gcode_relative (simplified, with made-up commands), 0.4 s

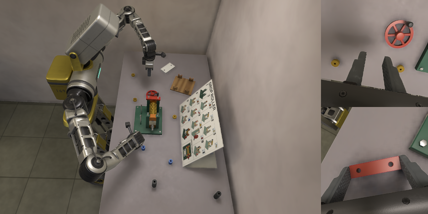R 256 -206 17, -33 38 -87, 75 66 0, 84. L 360 221 152, 0 0 -100, 2 -100 0, 29. Base. Camera 393 -799 1166, 4 59 -80, 100 2 6

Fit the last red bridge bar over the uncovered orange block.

T1 G91 G1 X5.8 Y3.8 Z53.6 A-0.3 B-0.5 C-4.8 S73.5
